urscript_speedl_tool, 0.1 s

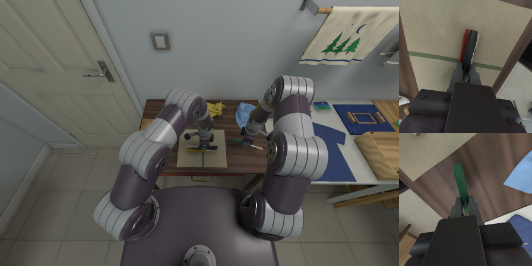R 252 758 421, 0 100 0, 36 0 93, 17. L 25 790 415, 0 100 1, -1 1 -100, 17. Base. Head 0 57. Camera 1618, 0 84 54, 100 0 0

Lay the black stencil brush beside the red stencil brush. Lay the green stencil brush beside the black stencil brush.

speedl(in_tool([0.000, 0.000, 0.000, 0.00, 0.00, 0.00]), a=5) # right
rq_move(225) # right
speedl(in_tool([-0.002, 0.013, 0.033, 0.00, 0.00, 0.00]), a=5) # left
rq_move(226) # left
set_base([0.000, 0.000, 0.00])
set_head([0.00, 0.00])
